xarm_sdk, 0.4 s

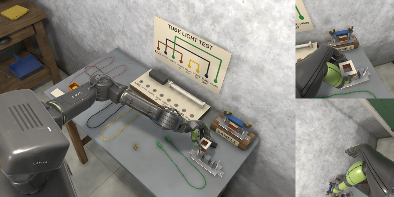R 431 -391 375, 75 66 -7, 60 -72 -35, 96, tips 15 -12 123, 21 106 124, 4 106 125, -13 107 122, -28 104 102. L 617 33 132, 19 -53 -83, -94 -35 1, 37, tips 16 -20 124, 21 -72 125, 4 -72 125, -12 -68 121, -28 -70 109. Base. Camera 137 -351 1048, 32 58 -75, 88 -48 1
right.set_servo_cartesian([431.0, -390.8, 375.1, -101.6, -69.0, -38.0])
right.set_gripper_position(850)
right.move_thumb(14.9, -12.0, 123.1)
right.move_index(21.1, 105.6, 124.2)
right.move_middle(3.9, 106.3, 125.3)
right.move_ring(-12.5, 106.7, 121.6)
right.move_little(-28.2, 104.4, 102.2)
left.set_servo_cartesian([617.2, 32.9, 132.0, 179.2, -34.3, -69.4])
left.set_gripper_position(326)
left.move_thumb(15.8, -20.1, 124.0)
left.move_index(20.8, -71.7, 125.2)
left.move_middle(4.5, -72.1, 125.2)
left.move_ring(-12.3, -68.1, 121.2)
left.move_little(-27.7, -69.8, 109.3)
base.move(0.0, 0.0, 0.0)

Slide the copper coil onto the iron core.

right.set_servo_cartesian([430.8, -391.0, 375.1, -101.6, -69.1, -38.1])
left.set_servo_cartesian([634.4, 3.6, 88.8, 179.2, -34.2, -71.3])
left.set_gripper_position(193)
left.move_thumb(16.8, -40.3, 119.0)
left.move_index(20.5, -59.4, 122.3)
left.move_middle(4.6, -66.2, 123.4)
left.move_ring(-11.9, -65.0, 120.3)
left.move_little(-27.6, -70.2, 109.0)
